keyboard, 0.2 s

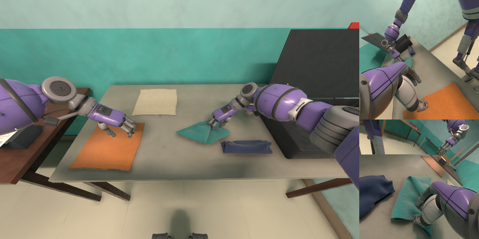R 200 500 388, -2 100 6, -97 -1 -23, 19, tips 15 29 124, 21 63 125, 4 62 125, -12 62 122. L -230 396 268, 2 100 0, -100 2 0, 50, tips 15 -15 124, 21 -79 125, 4 -79 125, -13 -80 122. Base. Head 0 49. Camera 519, 0 75 66, 100 0 0

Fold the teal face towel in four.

R> a1 x8 thumb 0 2 0 index 0 -3 0 middle 0 -3 0 ring 0 -3 0
